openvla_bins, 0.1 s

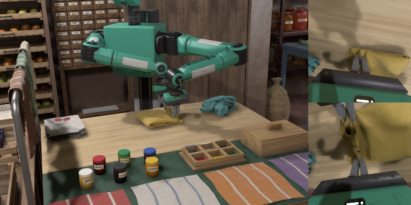R 65 23 1908, 15 97 18, -95 19 -25, 5. L 108 60 1794, 5 86 50, -95 19 -23, 6. Base. Camera 1462, -4 -95 -32

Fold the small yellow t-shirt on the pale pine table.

128 129 129 131 131 117 94 128 129 128 131 132 119 93 128 128 128
